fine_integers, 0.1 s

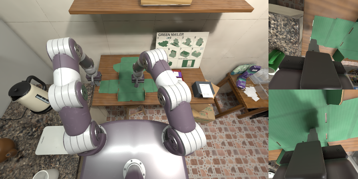R 495 -28 15, 0 0 -100, 2 -100 0, 0. L 474 283 70, -1 -1 -100, 3 -100 1, 0. Base. Head 0 60. Camera 8 1 792, 50 0 -87, 0 -100 0
49535,-2752,1490,31396,321,-46,0,47419,28319,7041,31303,503,-97,0,0,0,0,-7,10482

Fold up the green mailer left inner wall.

49402,-2689,731,31405,317,-113,0,48682,30881,3648,31401,497,-38,0,5,16,1,-9,10480
